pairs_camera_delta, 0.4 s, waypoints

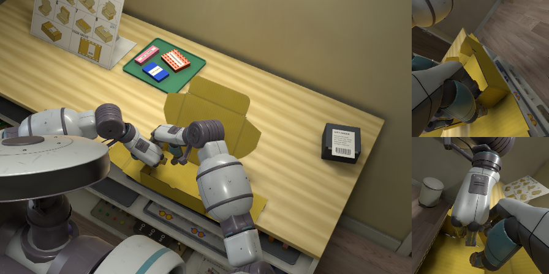R -132 56 1622, -14 54 83, -77 -58 25, 51, tips 21 22 154, 30 94 155, 6 94 155. L -180 87 1646, 7 32 95, -90 -40 20, 0, tips 23 -45 154, 30 -62 154, 6 -59 152. Base. Camera 2206, 3 -63 -78

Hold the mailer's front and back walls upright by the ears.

R: position x=+1 y=+9 z=+13 rotation rx=+0.0 ry=+0.0 rz=+0.1 grip=-1 thumb thumb_x=+0 thumb_y=+0 thumb_z=+0 index index_x=+0 index_y=+0 index_z=+0 middle middle_x=+0 middle_y=+0 middle_z=+0 | L: position x=-3 y=+10 z=+14 rotation rx=-0.3 ry=-0.2 rz=+0.4 thumb thumb_x=+3 thumb_y=-33 thumb_z=-15 index index_x=-2 index_y=+22 index_z=-11 middle middle_x=+1 middle_y=+6 middle_z=-3
